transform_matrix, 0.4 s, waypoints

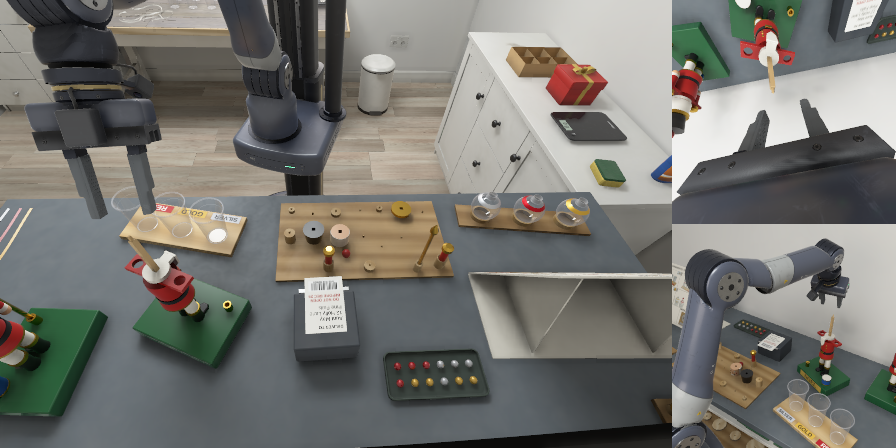R 651 67 354, 49 20 -85, -41 91 -2, 47. Base. Camera 839 378 667, -59 -13 -79, -25 97 3
matrix: -0.771 -0.410 0.487 0.651 -0.356 0.912 0.204 0.067 -0.528 -0.016 -0.849 0.354; gripper: 0.047
base: 0.000 0.000 0.000

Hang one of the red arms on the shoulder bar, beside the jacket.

matrix: -0.662 -0.682 0.309 0.576 -0.662 0.726 0.184 0.163 -0.350 -0.083 -0.933 0.283
